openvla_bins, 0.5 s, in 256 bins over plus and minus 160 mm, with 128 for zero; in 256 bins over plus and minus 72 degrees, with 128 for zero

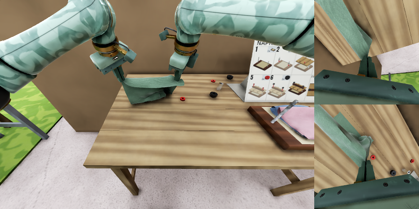R 84 -112 429, -1 48 88, 49 -77 42, 2. L -147 -107 425, -1 48 88, -69 63 -36, 2. Base. Head -3 41. Camera 360, 0 -75 -66

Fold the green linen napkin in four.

131 169 116 121 128 128 5 130 169 116 122 128 128 6 128 128 128 128 128
